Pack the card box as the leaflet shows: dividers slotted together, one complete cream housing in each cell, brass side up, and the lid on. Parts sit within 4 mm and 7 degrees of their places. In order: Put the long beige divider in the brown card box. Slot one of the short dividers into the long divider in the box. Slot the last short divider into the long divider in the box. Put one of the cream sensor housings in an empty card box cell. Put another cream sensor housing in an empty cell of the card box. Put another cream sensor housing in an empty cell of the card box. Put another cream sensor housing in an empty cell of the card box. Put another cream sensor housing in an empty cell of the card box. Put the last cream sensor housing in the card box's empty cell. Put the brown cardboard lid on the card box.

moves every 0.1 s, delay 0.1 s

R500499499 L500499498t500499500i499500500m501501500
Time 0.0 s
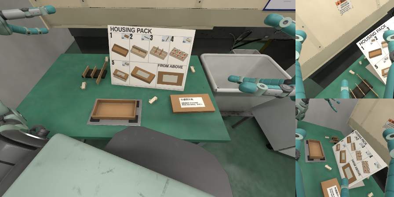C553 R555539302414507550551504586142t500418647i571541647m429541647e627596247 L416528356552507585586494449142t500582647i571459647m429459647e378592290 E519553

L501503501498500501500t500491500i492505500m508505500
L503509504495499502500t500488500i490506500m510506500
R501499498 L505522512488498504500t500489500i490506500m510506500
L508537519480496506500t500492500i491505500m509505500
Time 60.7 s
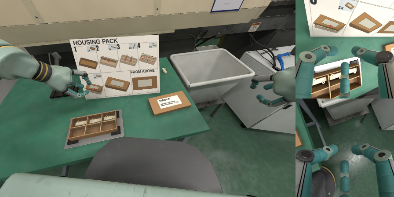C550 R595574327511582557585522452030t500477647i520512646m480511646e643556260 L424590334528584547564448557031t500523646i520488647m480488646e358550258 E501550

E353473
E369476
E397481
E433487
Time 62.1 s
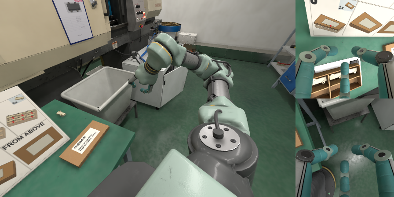C541 R491577363465582545592522532030t500477647i520512646m480511646e573559355 L373593240483584552499448585031t500523646i520488647m480488646e386553140 E452541

B495493521
B494490528
B493488535
B492485542
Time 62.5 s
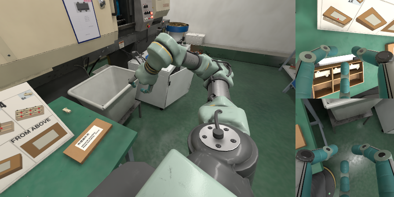C541 R491577363465582545592522532030t500477647i520512646m480511646e574559354 L373593240483584552500448585031t500523646i520488647m480488646e385553141 E452541

B491483548
B490481553
B489479559
B488477564
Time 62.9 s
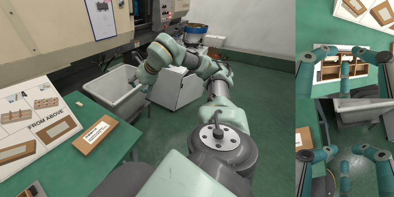C541 R491577363465582545592522532030t500477647i520512646m480511646e574559354 L373593240483584552499448585031t500523646i520488647m480488646e383553142 E452541

B487476569
B487474573
B486473577
B485471580
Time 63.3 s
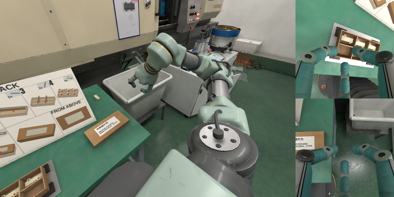C541 R491577363465582545592522532030t500477647i520512646m480511646e575559353 L373593240483584552500447585031t500523646i520488647m480488646e382553143 E452541

B485471583
B485470585
B485469587
B484468588
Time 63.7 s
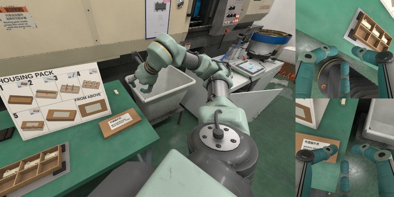C541 R491577363465582545592522532030t500477647i520512646m480511646e575559353 L373593240483584552500448585031t500523646i520488647m480488646e382553143 E452541

B484468589
B484468588
B484469588
B484469587
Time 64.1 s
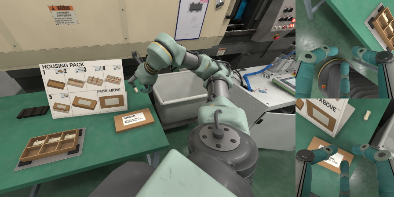C541 R491577363465582545592522532030t500477647i520512646m480511646e574559353 L373593240483584552500448585031t500523646i520488647m480488646e382553143 E452541

B485470585
B485470583
B486471580
B486472577
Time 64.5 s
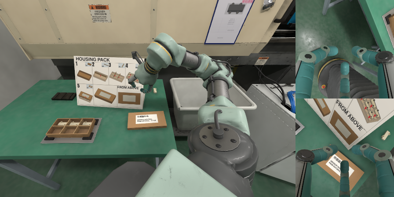C541 R491577363465582545592522532030t500477647i520512646m480511646e574559353 L373593240483584552500448585031t500523646i520488647m480488646e382553143 E452541

B487474573
B487476569
B488478564
B489479559
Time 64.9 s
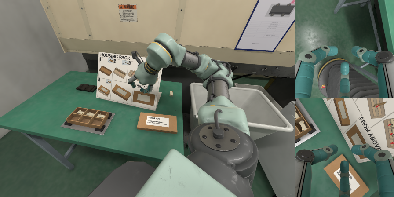C541 R491577363465582545592522532030t500477647i520512646m480511646e574559354 L373593240483584552500448585031t500523646i520488647m480488646e383553142 E452541

B490481553
B491483548
B492486542
B493488535
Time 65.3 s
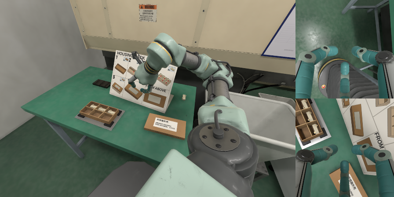C541 R491577363465582545592522532030t500477647i520512646m480511646e573559354 L373593240483584552500448585031t500523646i520488647m480488646e384553141 E452541

B494490528
B496492521
B497495515
B498498508
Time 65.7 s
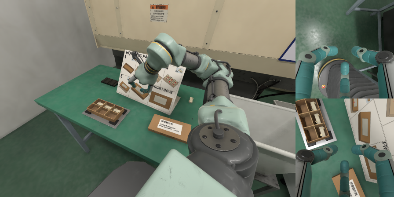C541 R491577363465582545592522532030t500477647i520512646m480511646e572559355 L373593240483584552500448585031t500523646i520488647m480488646e385553140 E452541

hold
hold
hold
hold
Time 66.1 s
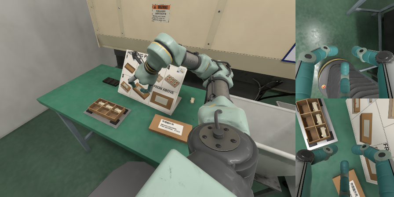C541 R491577363465582545592522532030t500477647i520512646m480511646e572559356 L373593240483584552499448585031t500523646i520488647m480488646e386553140 E452541

hold
R501501499 L501501499
R501508499e499509501 L501508499e499509501
R501517499e499519501 L501517499e499518501
R501526499e499528501 L501526499e499528502
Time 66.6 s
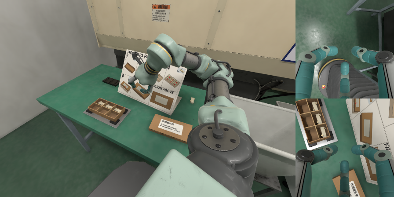C541 R491578363465582545592522532030t500477647i520512646m480511646e572558355 L373593240483584552500448585031t500523646i520488647m480488646e386552140 E452541

R501531500e500532500 L501531500e499531501
R501533500e501532500 L501533500e499531501
R501532500e500531500 L501532500e499530501
R501528499e499529500 L501527499e499529501
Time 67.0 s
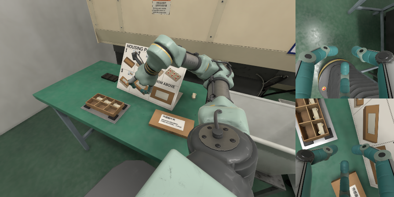C541 R491579363465582545592522532030t500477647i520512646m480511646e573558355 L373594240483584551499448585031t500523646i520488647m480488646e386552140 E452541

R501521499e497525501 L500521499e499526501
R501512499e496519502 L500512499e499519502
hold
hold
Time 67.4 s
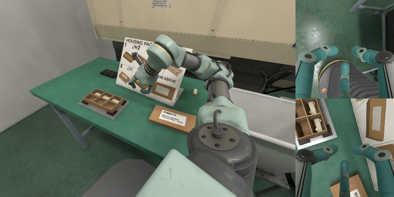C541 R491578363465582545592522532030t500477647i520512646m480511646e573559355 L373593240483584552500448585031t500523646i520488647m480488646e386553140 E452541

hold
hold
hold
R505494500499504500500
R511487501498509500500
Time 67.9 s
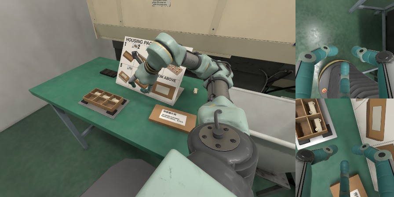C541 R491577363465582545592522532030t500477647i520512646m480511646e572559355 L373593240483584552500448585031t500523646i520488647m480488646e386553140 E452541

R523475503496517502500
R535467504494525503500
R548465503493531507500
R557469501492534511500
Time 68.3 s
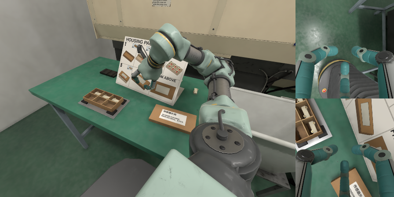C541 R497571364471583547596525516030t500477647i520512646m480511646e573555355 L373593240483584552500448585031t500523646i520488647m480488646e386553140 E452541

R565480498492535515500
R569489496492535518500e574485445
R572498493492534520500e583487425
R572504492492534522500e578496415
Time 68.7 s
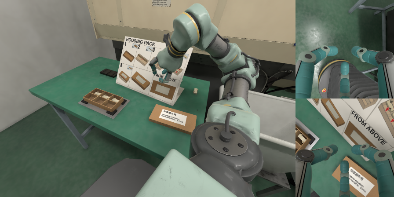C541 R518563364478584550589538475030t500477647i520512646m480511646e590550344 L373593240483584552500448585031t500523646i520488647m480488646e386553140 E452541

R571511493492533522500e567510413
R569517496492533521500e551522420
R566524502493534517500e537525432
R562529510495535513500e524524446 Le498502501
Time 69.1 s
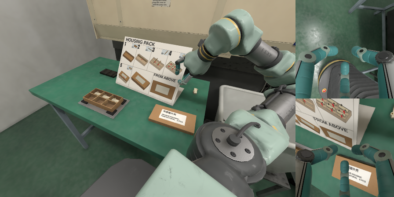C541 R541566363477583551560554441031t500477647i520512646m480511646e614551316 L373593240483584552500448585031t500523646i520488647m480488646e386553140 E452541

R554534520497535507500e513516465
R546537529499535502500e505507484
R537539538500535500500e499503503
R532539545501535500500
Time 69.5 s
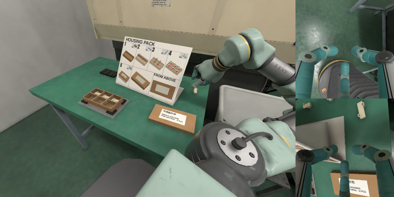C541 R561577368488583554525556421031t500477647i520512646m480511646e620558301 L373593240483584552499448585031t500523646i520488647m480488646e385553141 E452541

R526539547502534502500
R523537545502531503500
R516531535503523503500
R510523523502515502500
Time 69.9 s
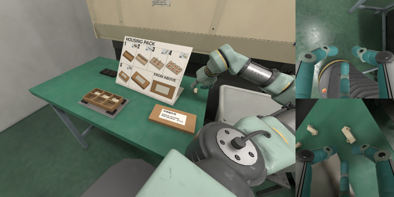C541 R571590383508583555491556418031t500477647i520512646m480511646e618558307 L373592240483584551499448585031t500523646i520488647m480488646e385553140 E452541

R504513511
hold
hold
hold
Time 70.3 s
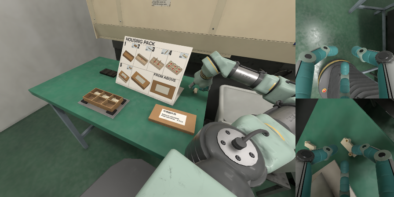C541 R574597389514582555479557420031t500477647i520512646m480511646e617559310 L373592240483584552500448585031t500523646i520488647m480488646e385553140 E452541

R500499499
hold
R500502499
R500506499
R500511500e499507501
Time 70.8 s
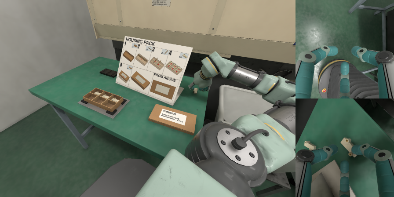C541 R574597390514582555480557420031t500477647i520512646m480511646e617559310 L373592240483584552500448585031t500523646i520488647m480488646e386553140 E452541

R501516500
R501517500
R501514499
R500511499t500509500i494496501m507497501
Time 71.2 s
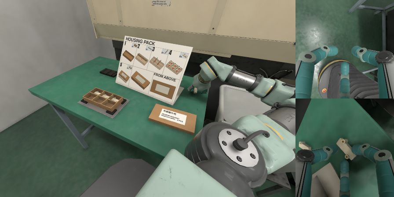C541 R574602390514582555480557420031t500477647i520512646m480511646e617561310 L373592240483584552500448585031t500523646i520488647m480488646e385553140 E452541

R500507499t500511500i491494501m510495501
R500504499t500504500i497498500m503498500
Rt500502498i495498497m504498497
Rt500505496i490496493m509496493
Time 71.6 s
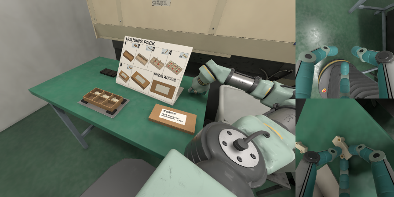C541 R574605390514582556480557421018t500484647i516507647m484507647e617562310 L373592240483584552500448585031t500523646i520488647m480488646e386553140 E452541

Rt500510494i485493491m515493491
hold
hold
Rt500502499i486497493
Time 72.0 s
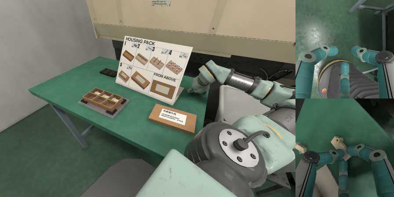C541 R574605390514582555480557420011t500491642i514504644m485505645e617562310 L373592240483584552500448585031t500523646i520488647m480488646e385553140 E452541

hold
Rm515496493
R500499499
hold
Ri486498493
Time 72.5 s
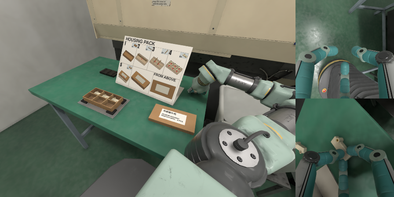C541 R574605390514582555480557420011t500491642i514504644m485505645e617562310 L373592240483584552500448585031t500523646i520488647m480488646e385553140 E452541

hold
Rm516497492
hold
R500497498t500501500
R499491495500499501500i485498493
R498483489500497502500
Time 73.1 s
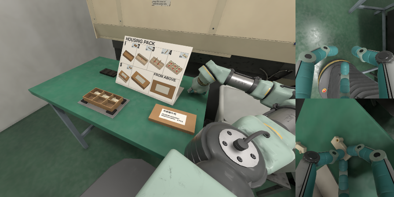C541 R574605390514582555480557420011t500491642i514504644m485505645e617562310 L373592240483584552500448585031t500523646i520488647m480488646e385553140 E452541

R494474475499492505500i485499493
R489467459499486509500e511508467
R483465445498481512500e513514457
R478465438498479515500e510518456
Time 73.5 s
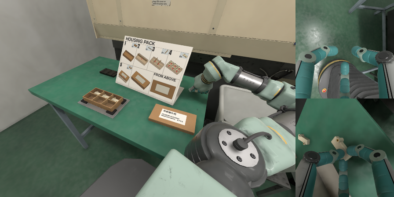C541 R571598383506583555483555419011t500491642i514505644m485505645e619562304 L373592240483584551500448585031t500523646i520488647m480488646e386553140 E452541

R472468436496477516500e507517462
R466469439494477516500m517497492e503515476
R457471448491476515500e499509499
R448473458488476513500i485499493e494501525
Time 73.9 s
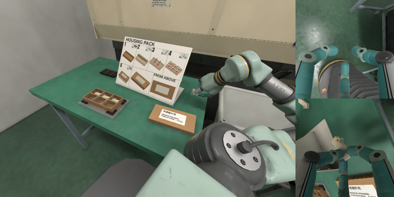C541 R562588363478584550495551414011t500491642i514505644m485505645e622568291 L373593240483584552500448585031t500523646i520488647m480488646e385553141 E452541

R437479473488476510500e487494550
R429483486490477507500e480490567
R423489497494477505500
R421493504499478503500
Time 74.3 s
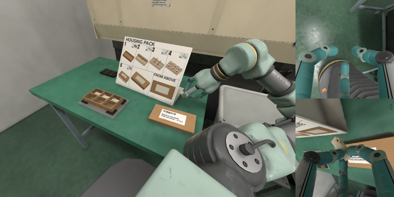C541 R542581351457585531513540409010t500491642i514505644m485505645e619567303 L373593240483584552499448585031t500523646i520488647m480488646e385553141 E452541

R420498508504479501500i484499493m517497491
R420500510508480500500t499500500
R420502511510480499500m518497491
R421503512512480499500
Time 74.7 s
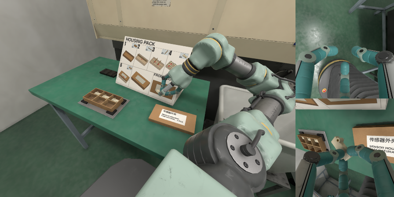C541 R515579353449584520535542416011t500491642i514505645m485505645e607560328 L373593240483584551500448585031t500523646i520488647m480488646e386553140 E452541

R421505512512480498500
R421507512512481497500
R420508511512481495500e425479548
R420509510511480494500e421478541
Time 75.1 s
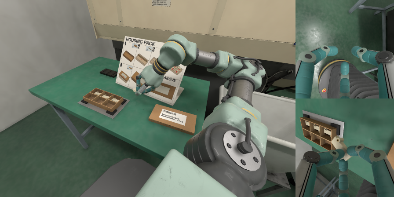C541 R488581357447583519554550432011t500491642i514505645m485505645e587551347 L373593240483584551500448585031t500523646i520488647m480488646e386553140 E452541

R420510510510479493500t500499500 L501499499
R422512509508479493500
R426516507507480492500
R434519506505482493500t500500501
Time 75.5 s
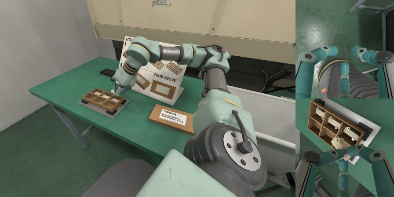C541 R461585360450585515572551453011t500490642i514505645m485505645e560544360 L373593240483584551499448585031t500523646i520488647m480488646e386553140 E452541

R452520504503487494500
R470517503502492497500
R487512501t500499500i483499492
hold
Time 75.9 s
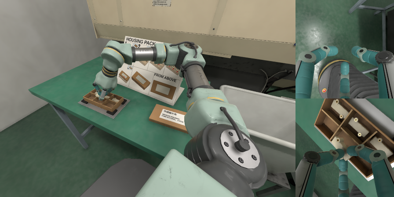C541 R443592362454588510583546468011t500491643i514505645m485505645e540544363 L373593240483584552499448585031t500523646i520488647m480488646e387553140 E452541

Rm518498491
hold
hold
hold
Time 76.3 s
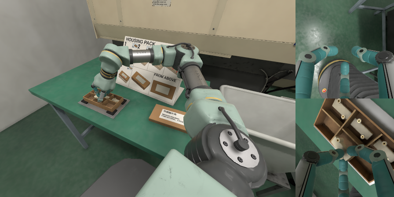C541 R441593362454588511583547470011t500490643i514505645m485505645e538545363 L373593240483584552500448585031t500523646i520488647m480488646e386553140 E452541

hold
R502499500
Rt500499501
hold
R501498500
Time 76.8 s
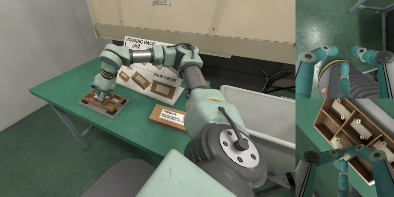C541 R442594362454588511583547470012t500489643i514505645m485505645e539545363 L373593240483584552499448585031t500523646i520488647m480488646e386553140 E452541

hold
Rt500501500
hold
R500499500499499496500
R498499501496497489500
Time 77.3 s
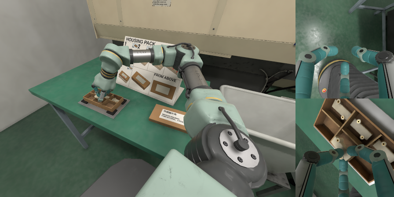C541 R442593362454588511583547470012t500489644i514505645m485506645e539545363 L373593240483584552500448585031t500523646i520488647m480488646e386553140 E452541

R496500502493496482500
R494502503490496478500
R493504503489497476500
R492505503489498476500
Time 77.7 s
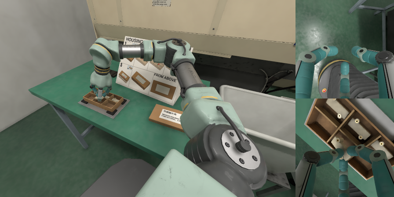C541 R441594363473596501592527470012t500489644i514505645m485506645e529541363 L373593240483584552499448585031t500523646i520488647m480488646e386553140 E452541

R492505503489499477500
R492505503490499479500
R493505503492500483500i492499497m509499496
R495504502495500488500i499500500m501500500
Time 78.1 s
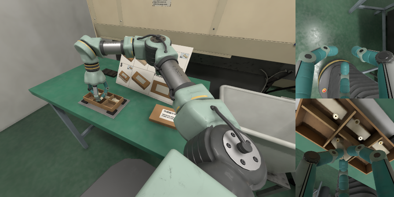C541 R438597364499599488595497470012t500489644i514505645m485506645e511536359 L373593240483584552499448585031t500523646i520488647m480488646e387553140 E452541

R498502501497500493500t500498500i501501500m499501500
R500501500499500497500t500497500i502502500m498501500
hold
Rt500498500
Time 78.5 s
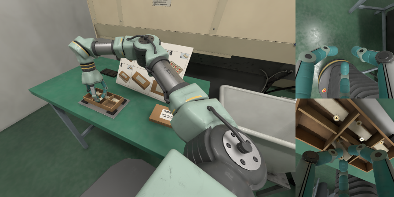C541 R437598364507598484595488470016t500487644i516506645m483507645e502536356 L374593240483584552499448585031t500523646i520488647m480488646e387553140 E452541

hold
hold
R502498500t500498500i501500500m498501500
R502496500
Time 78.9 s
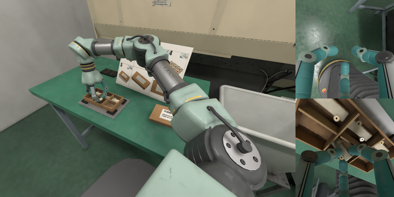C541 R437598364507599485595488470018t500486644i517507645m482507645e502536356 L374593240483584552499448585031t500523646i520488647m480488646e387553140 E452541

R505491499500500502500t500496501i502501500m498502500
R510485498499501504500t500494502i502503501m499502501
R525481494497502512500t500494502m499503501
R543479491494504520500t500495502i502503501
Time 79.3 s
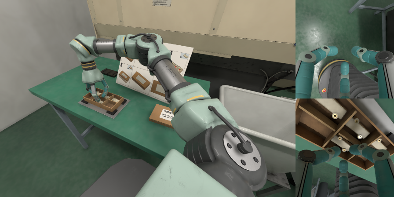C541 R439595364505599484595491470025t500481645i519509645m480509645e504535356 L374593240483584552499448585031t500523646i520488647m480488646e387553140 E452541

R562483487493505527500
R574489484493507531500t500498501i501502501m500501501
R580495482494507531500
R582499481496508529500
